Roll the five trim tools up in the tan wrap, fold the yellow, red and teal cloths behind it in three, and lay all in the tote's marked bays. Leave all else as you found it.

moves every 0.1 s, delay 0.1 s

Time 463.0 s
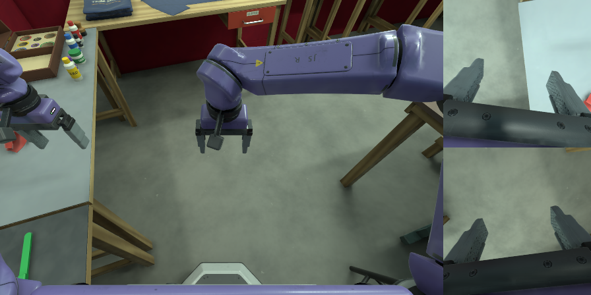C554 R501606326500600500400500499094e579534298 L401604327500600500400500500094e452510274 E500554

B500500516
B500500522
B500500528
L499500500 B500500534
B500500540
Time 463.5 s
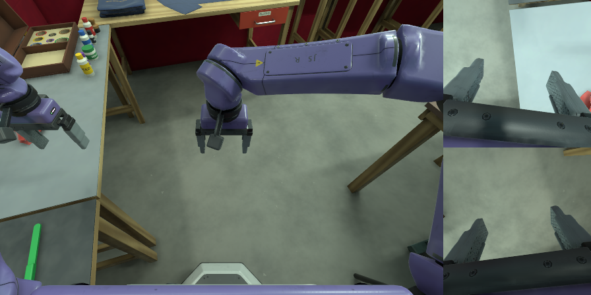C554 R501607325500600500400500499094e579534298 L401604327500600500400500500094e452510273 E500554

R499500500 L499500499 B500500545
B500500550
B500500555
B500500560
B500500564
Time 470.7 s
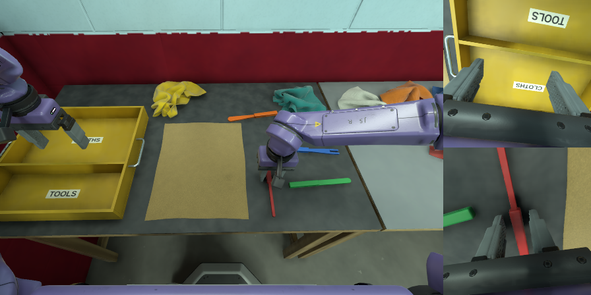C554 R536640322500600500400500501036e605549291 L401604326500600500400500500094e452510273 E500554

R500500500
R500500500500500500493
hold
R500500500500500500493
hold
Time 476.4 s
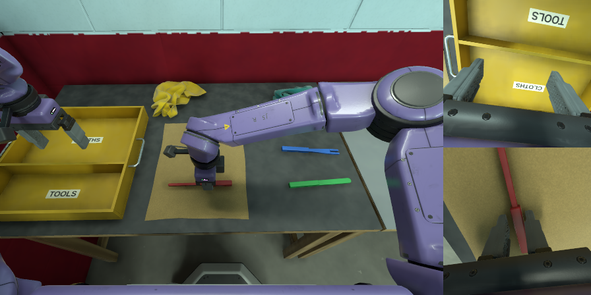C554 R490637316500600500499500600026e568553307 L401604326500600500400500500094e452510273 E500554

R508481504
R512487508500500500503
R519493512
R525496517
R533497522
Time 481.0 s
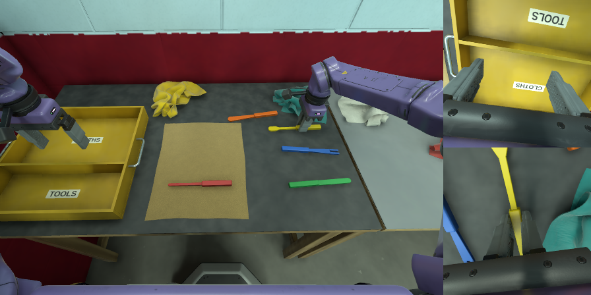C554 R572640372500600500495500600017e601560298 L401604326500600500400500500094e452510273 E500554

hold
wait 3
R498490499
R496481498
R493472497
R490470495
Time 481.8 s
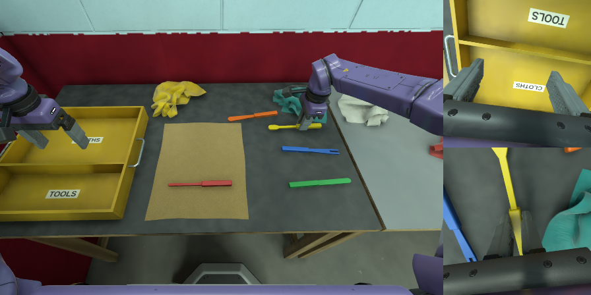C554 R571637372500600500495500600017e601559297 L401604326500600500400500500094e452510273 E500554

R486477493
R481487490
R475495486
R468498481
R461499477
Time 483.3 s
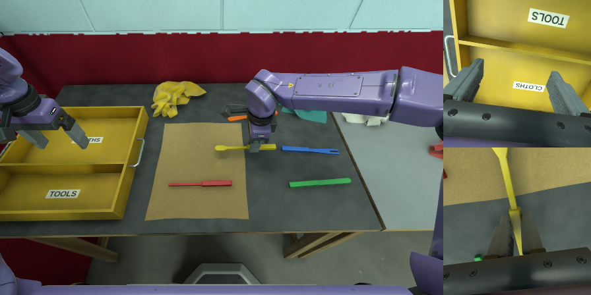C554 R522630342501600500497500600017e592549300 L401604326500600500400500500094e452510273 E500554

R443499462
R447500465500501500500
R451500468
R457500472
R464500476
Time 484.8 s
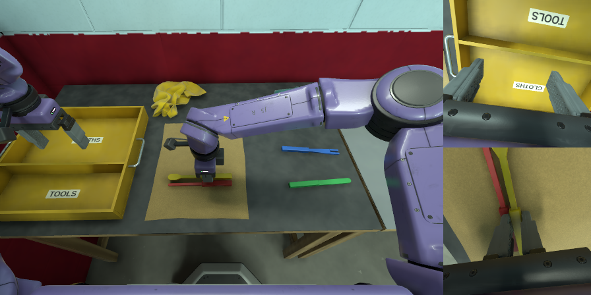C554 R490636321500600500498500600017e568552307 L401604326500600500400500500094e452510273 E500554

R500502500500500500507
hold
hold
hold
hold
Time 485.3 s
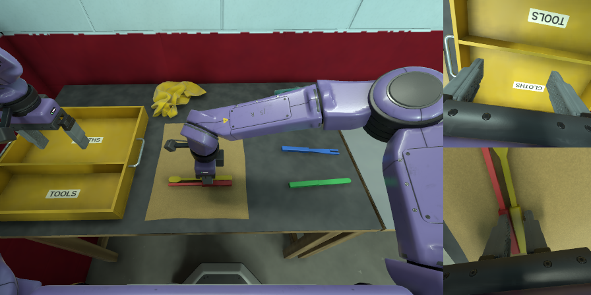C554 R490637321500600500498500600024e567553307 L401604326500600500400500500094e452510273 E500554

hold
hold
R500492500
R501485501
R502479502
R503478503
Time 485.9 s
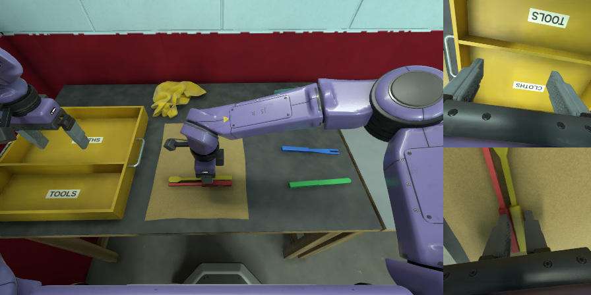C554 R490636321500600500498500600024e568552307 L401604326500600500400500500094e452510273 E500554

R505483506
R508489510500500500503
R513495518500499500500
R519497526500498500500
R525498535500497500500
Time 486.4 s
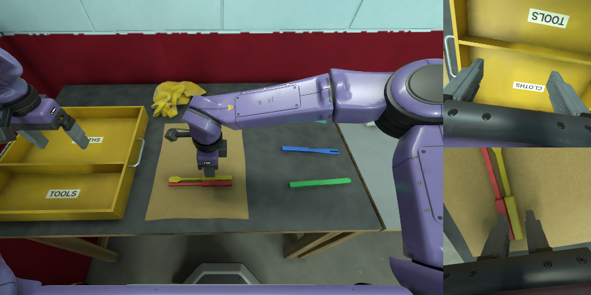C554 R492630324500600500498500600027e570549306 L401604327500600500400500500094e452510273 E500554

R530498542500497500500
R534499548500496500500
R537499553500496500503
R539499557500496500500
R541499559501495500500
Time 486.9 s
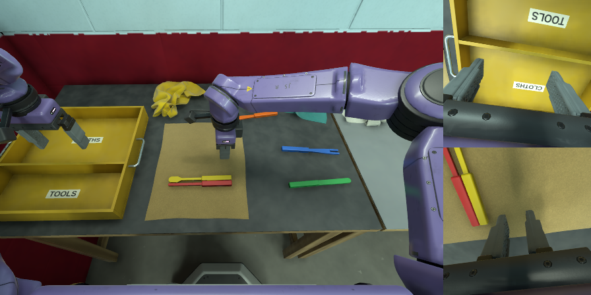C554 R503629340500600500494500600030e576550305 L401604326500600500400500500094e452510273 E500554

R542499560501495500500
R542499560501495500500
R541499559500495500500
R540500557500496500504
R537500553501496500500
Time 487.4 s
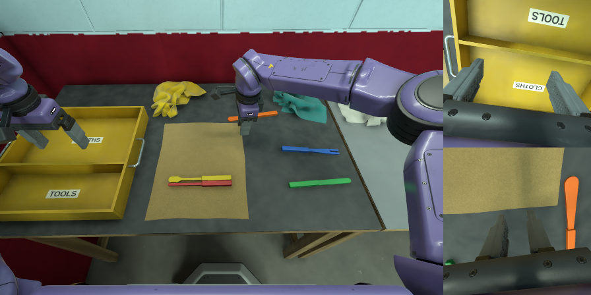C554 R519629363500600500487500599030e577554306 L401604326500600500400500500094e452510273 E500554

R534499549501496500500
R529499543501496500500
R525500537
R518500528501498499500
R512500519501498499500
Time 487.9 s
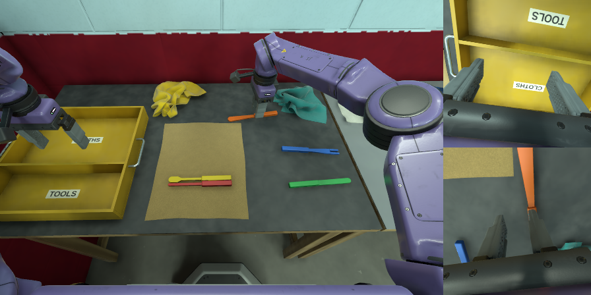C554 R531629380499600499482500598034e570560309 L401604326500600500400500500094e452510273 E500554

R507499511501499499503
hold
R501499502500500500500
hold
R500500500
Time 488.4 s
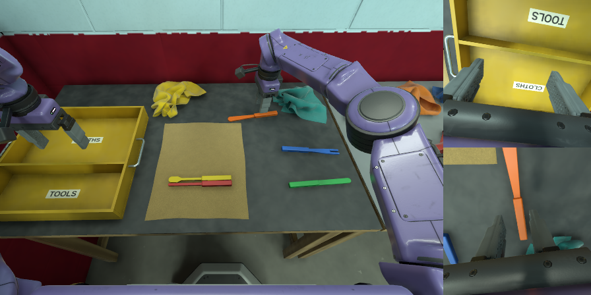C554 R535628387500600500481500598037e566563309 L401604326500600500400500500094e452510273 E500554

hold
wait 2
R500506500
R500512501500501500500
R499521502
R499527503500502500500
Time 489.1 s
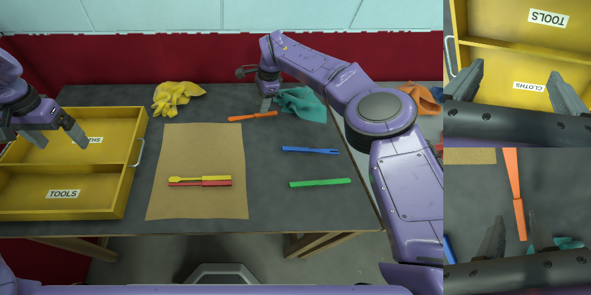C554 R535630387500600500481500598037e566564310 L401604327500600500400500500094e452510273 E500554

R499527502500502500500
R499524502
R499515501
hold
hold
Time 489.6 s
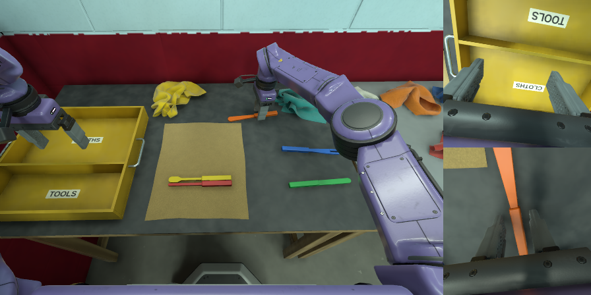C554 R535639388500600499483501599037e563570310 L401604326500600500400500500094e452510273 E500554

R500501500500501500493
hold
R500500500500500500493
hold
R500500500500500500493
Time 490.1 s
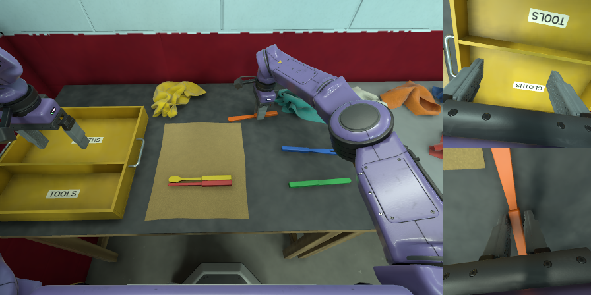C554 R535640388500600500484500599024e562570310 L401604326500600500400500500094e452510273 E500554

hold
R500500500500500500493
hold
hold
hold
R499490498
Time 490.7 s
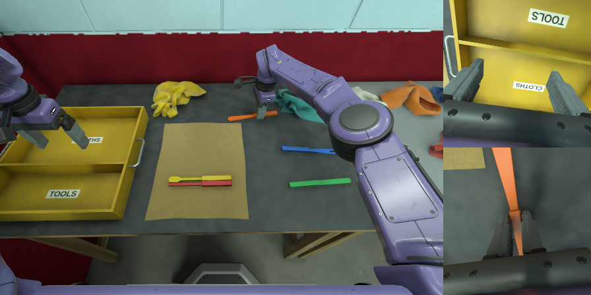C554 R535640388500600500483500599018e562571310 L401604326500600500400500500094e452510273 E500554

R498480497
R496471495
R494469492
R491477488
R487487483500501500500
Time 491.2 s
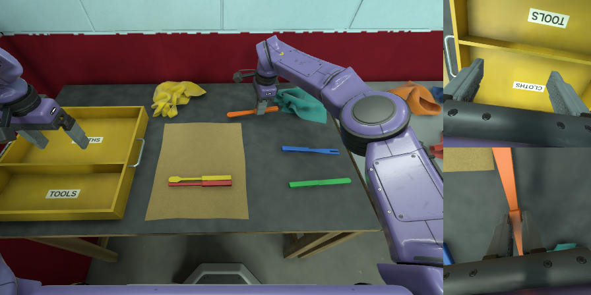C554 R534632386500600500483500599018e565566310 L401604326500600500400500500094e452510273 E500554

R482495476
R477498469500502500500
R472499460500503500500
R467499454500503500500
R463500448500504501500
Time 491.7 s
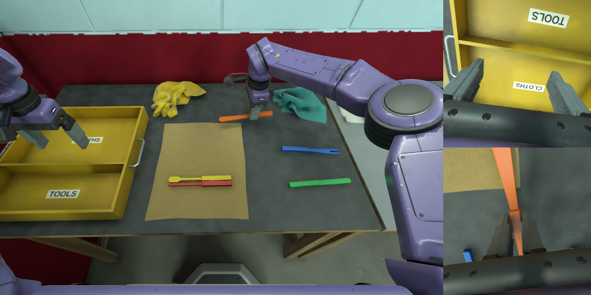C554 R526630376500600500486500599018e572559308 L401604326500600500400500500094e452510273 E500554

R460500445499504501500
R459500442499504500500
R458500440499504500500
R458500440499505500500
R459499442500505500500
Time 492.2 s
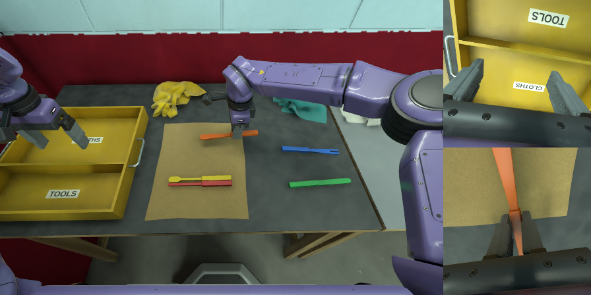C554 R510630354500600500491500600018e576553306 L401604326500600500400500500094e452510273 E500554

R461500445
R464500448500504500500
R468500454
R472500461499503501500
R478499470
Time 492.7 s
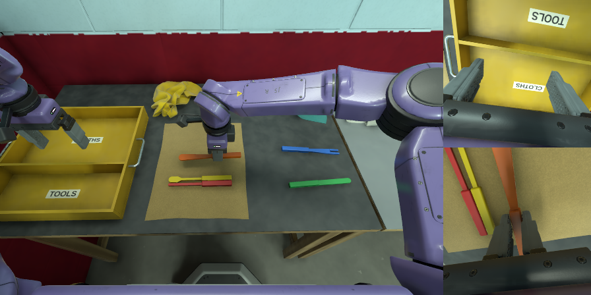C554 R496630334501600501497499600018e572551306 L401604326500600500400500500094e452510273 E500554

R484500477499502501500
R490504485
R494508491500501500500
R496514495
R498517497e494505502
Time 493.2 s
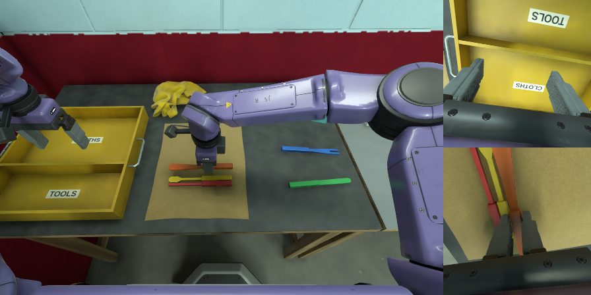C554 R491631326500600500499500600018e569551307 L401604326500600500400500500094e452510273 E500554

R498518498
R499515499
R500510499
R500505500500500500510
R500502500500500500506
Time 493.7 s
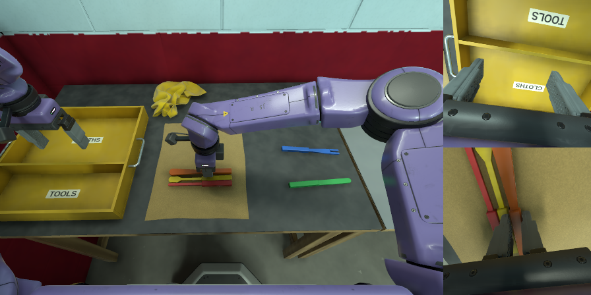C554 R490637325500600500499500600019e567553307 L401604326500600500400500500094e452510273 E500554

hold
hold
hold
hold
hold
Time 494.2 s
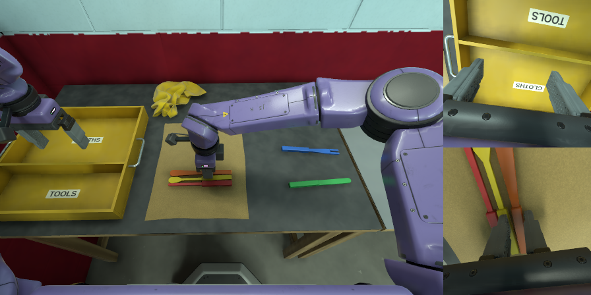C554 R490637325500600500499500600024e567553307 L401604326500600500400500500094e452510273 E500554

hold
R501493500
R502486501
R503479501
R505477502
R509482503
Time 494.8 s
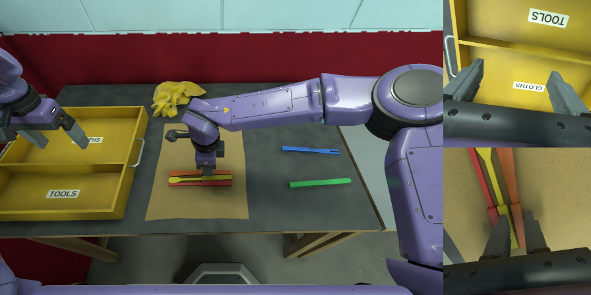C554 R491633326500600500499500600024e568551307 L401604326500600500400500500094e452510273 E500554

R515489505500500500503
R523495508
R532498510500501500500
R541498512
R549498514500502500500
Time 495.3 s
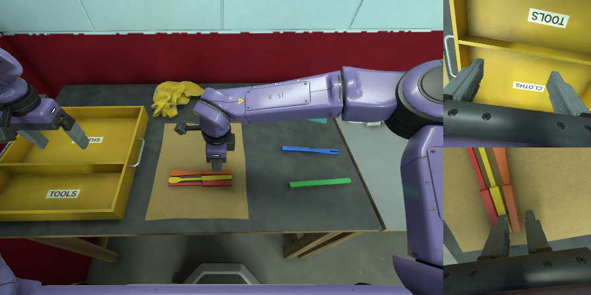C554 R498629328500600500499500600027e574549305 L401604326500600500400500500094e452510273 E500554

R556498516
R562499518500502500503
R566499519500502499500
R569499519500502499500
R570499519500502499500
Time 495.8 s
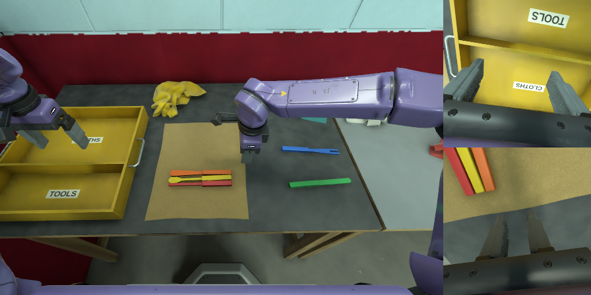C554 R521629335500600500502500600030e591548300 L401604326500600500400500500094e452510273 E500554

R570499519500502500503
R569500518500503500500
R567500518
R562500517500502499500
R557500515500502499500
